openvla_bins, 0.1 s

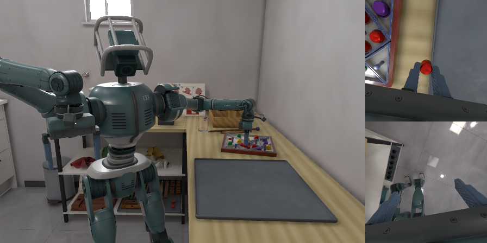R -293 104 714, -1 96 26, -82 14 -55, 110. L 343 113 1422, -1 97 25, -20 25 -95, 24. Base. Camera 583, 1 -96 -26

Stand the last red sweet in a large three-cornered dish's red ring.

128 128 128 128 128 128 255 129 123 147 128 128 128 53 128 128 128
